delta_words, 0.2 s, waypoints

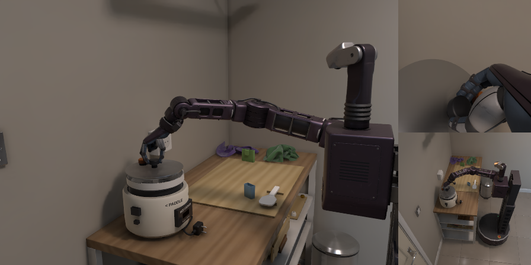R -163 345 1105, -1 100 2, -100 -1 3, 28, tips 12 18 104, 20 57 106, 6 59 106, -9 36 47, -18 35 43. Base. Camera 588, -1 22 97, 100 3 0

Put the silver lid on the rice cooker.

R down 9 near 1 tipaway 0 close 15t503523493i498489497m500488495r500500500l501499501 B500500500
